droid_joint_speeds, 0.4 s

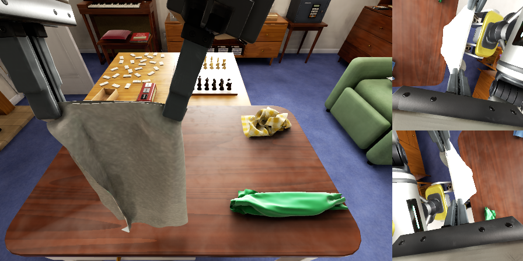R joints 104 22 -67 107 129 -91 9, 268 21 1162, -31 34 -89, 94 0 -33, 2. L joints 131 46 -97 113 145 -102 -17, 268 151 1163, -33 -7 -94, -94 0 33, 2. Torso joints 402. Base. Head 0 46. Camera 121 0 1277, 70 0 -72, 0 -100 0

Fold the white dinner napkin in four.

[-0.02, 0.03, 0.01, 0.03, 0.03, -0.01, 0.01, 0.96, -0.01, -0.02, 0.01, 0.01, 0.03, 0.02, 0.03, 0.96, 0.000, 0.000, 0.000, 0.000, 0.00, 0.00]
